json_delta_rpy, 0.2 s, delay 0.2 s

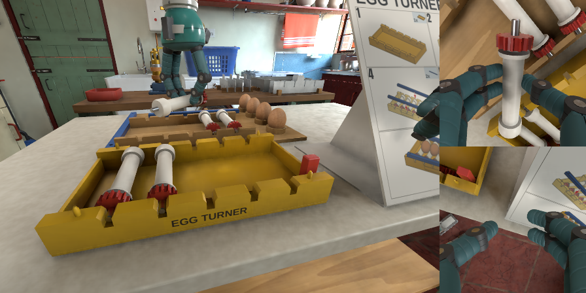R 428 -99 122, 32 23 -92, 83 -54 16, 32, tips 0 -25 145, 12 24 147, -12 24 146. L 521 242 103, 0 0 -100, -19 -98 0, 16, tips 0 17 145, 12 -17 146, -12 -17 147. Base. Head 22 25. Camera 187 35 170, 84 34 -42, 38 -93 0

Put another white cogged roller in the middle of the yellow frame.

{"left": {"position": {"x": -18.0, "y": -13.2, "z": 0.1}, "rotation": {"roll": -0.1, "pitch": 0.2, "yaw": -18.5}, "grip": 0.01}}
